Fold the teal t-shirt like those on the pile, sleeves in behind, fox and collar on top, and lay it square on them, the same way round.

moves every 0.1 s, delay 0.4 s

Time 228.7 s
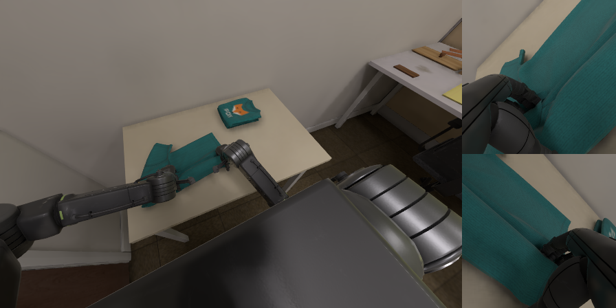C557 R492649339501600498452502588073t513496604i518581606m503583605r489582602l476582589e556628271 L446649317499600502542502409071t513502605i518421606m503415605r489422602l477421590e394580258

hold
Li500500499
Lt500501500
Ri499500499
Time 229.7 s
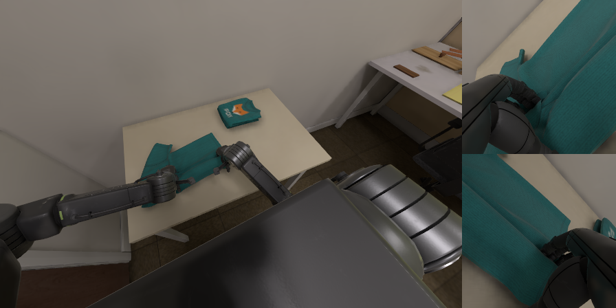C557 R493649337501600499452501588071t513497604i517581605m503582605r489582602l477581589e560627273 L446649316499600502542502409074t512504605i518420605m503415605r489423602l477422590e394580258

R502480505502500501500t500503500i500497500m500496500r500498500l500498500e526455562 L492474512501498501500t501490494i500517496m500520498r500512500l500512501e499463513
R497480512t500510499i500492500m500494500r500494500l500495500e511464549 L484476521t498524503i501490501m500504500l500508501e499463511
R492480520501499501500t499495501i500501501m500498501r500499500l501500500e499476536 L479478529501498501500t498529506i500484502m500494501r500505500l500503500e499469508
R487482529501499502500l500501500e489486527 L475482534e499477504
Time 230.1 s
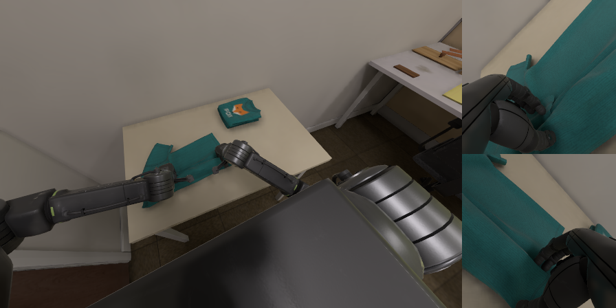C557 R492644337499600502452498588045t513511604i518568605m503569605r489568602l477570592e572620289 L446643316499600502542502409023t514469604i517439606m503426606r489423602l476422590e393574260

R484484533i500503500r500502500e483492522 L473486536502498501500e499484502
R482487535501499501500t500497500 L472490535501499500500e500489502
R483490534501498501500 L472493534e501494502
R483492533500498500500 L473495534e501500501
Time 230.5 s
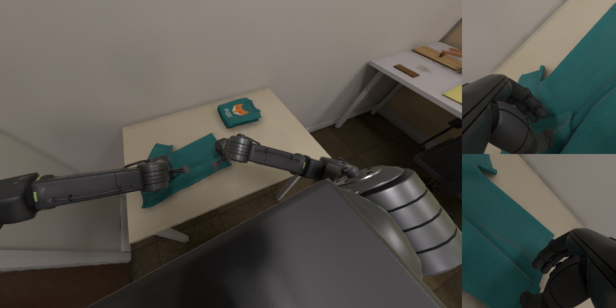C557 R491638340499600504452495587032t513519604i518563605m503565605r489564602l477566592e577609306 L442636322498600503544503410026t513477603i518440605m503438605r489435603l476432592e392564264

R483494531499498500500 L473496534500500500500
R484495531499498499500 L473498533
R484495530 L473498533499500500500
R484496529499498499500 L473498531
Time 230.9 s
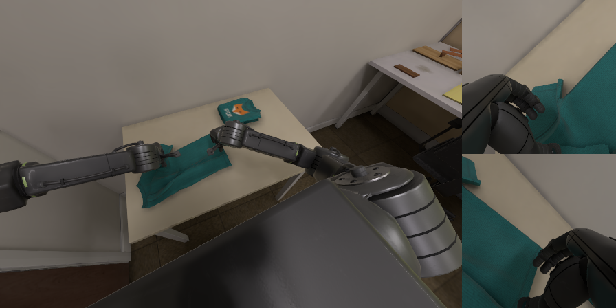C557 R487634349497600505451495587039t512514605i518565605m503566606r489566602l477568592e572606312 L435633331498600504545504411039t513487604i517435605m503435605r489434603l477432592e392559264

R485496528 L474498530
R486497526499498500500 L475498528500500499500e509499511
R487498524499498500500 L477498526
R488498521 L480498523
